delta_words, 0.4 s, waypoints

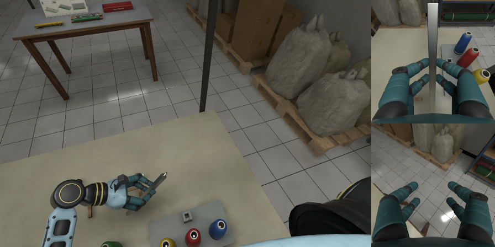R 528 388 257, 40 66 64, 85 0 -53, 55, tips 19 -36 131, 19 36 131, -19 36 131, -19 -36 131. L -119 588 196, 78 58 24, 30 -1 -95, 7, tips 19 11 130, 19 -12 131, -19 -12 131, -19 11 130. Base. Camera 782, 0 78 63, 100 0 0

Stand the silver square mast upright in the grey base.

R right 0 tipaway 0 open 1t500500500i500500500m500500500r500500500 L right 82 up 68 near 28 tipaway 9 tipright 28 close 7t500475485i500541468m500541468r500460470
